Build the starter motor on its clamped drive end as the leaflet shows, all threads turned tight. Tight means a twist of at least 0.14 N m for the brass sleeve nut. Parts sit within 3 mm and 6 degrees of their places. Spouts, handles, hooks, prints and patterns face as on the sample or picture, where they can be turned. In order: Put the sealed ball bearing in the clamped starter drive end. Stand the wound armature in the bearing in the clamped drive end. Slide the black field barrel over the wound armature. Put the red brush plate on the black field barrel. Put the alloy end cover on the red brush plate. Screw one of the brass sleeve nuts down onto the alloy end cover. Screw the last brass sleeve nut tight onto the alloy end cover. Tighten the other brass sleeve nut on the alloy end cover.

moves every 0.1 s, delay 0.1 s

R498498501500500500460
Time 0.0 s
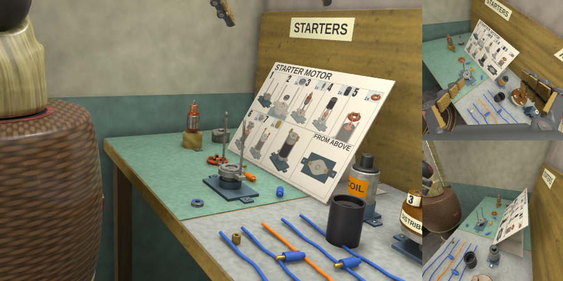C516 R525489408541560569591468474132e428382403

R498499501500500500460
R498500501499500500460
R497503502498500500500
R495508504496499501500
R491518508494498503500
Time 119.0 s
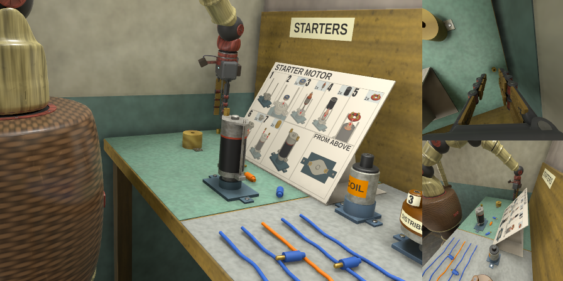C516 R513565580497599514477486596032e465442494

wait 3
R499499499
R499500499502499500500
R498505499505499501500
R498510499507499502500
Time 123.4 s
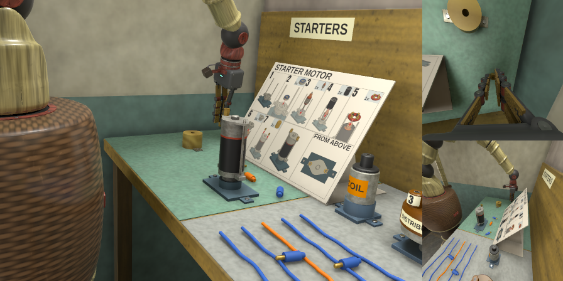C516 R513565562493597524435478573012e466429479

R503476443498464492500
R502476443498463493500
R503475442498463493500
R503475443497463493500
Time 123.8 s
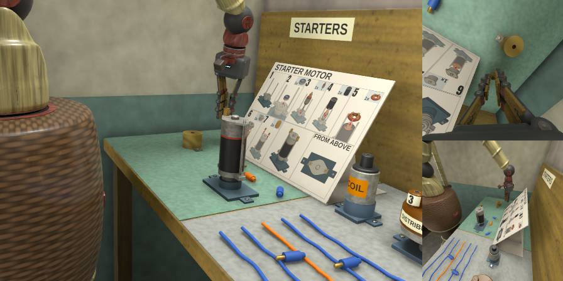C516 R515556539494598519406488532012e463417466

R503475442497463493500
R503475443497463494500
R503475442497463495500
R503476442497462495500
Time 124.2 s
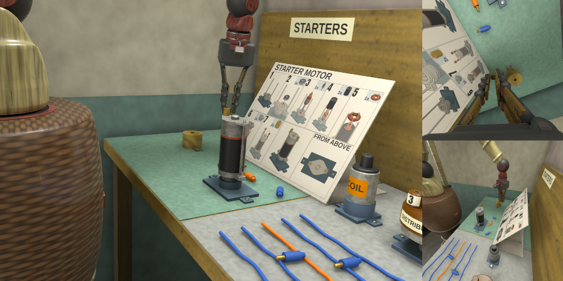C516 R516545513496599513403499475012e459407453

R504475442498462495500
R503475443497463496500
R503475443497463496500
R503475443497463496500
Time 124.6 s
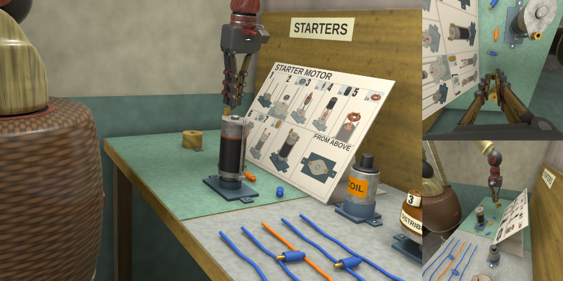C516 R518537493497600509425504434012e453399440

R503475442497463497500
R503476443496463497500
R504478445496464498500
R504482450496467498500
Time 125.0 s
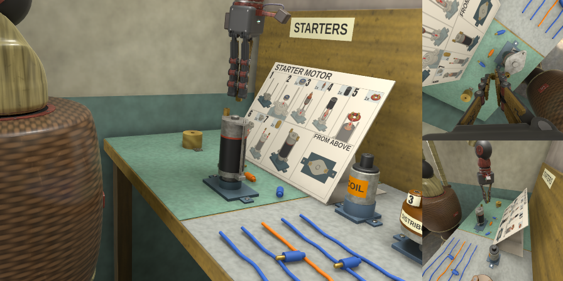C516 R519528470499600505468504405012e445394429

R503486456497471499500
R502492465497477499500
R502496474498483499500
R501501483498489499500
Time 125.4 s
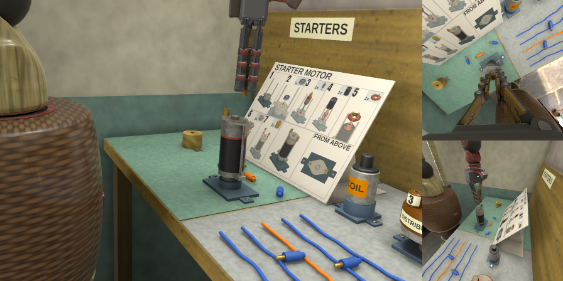C516 R521523453500600501507501400012e442392424

R501503490499494500500
R500504495
R500503498500499500500
R499501499
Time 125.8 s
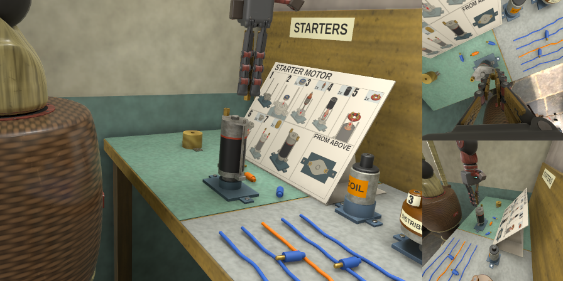C516 R521525451500600500513500401012e443392424

hold
hold
R499499499
hold
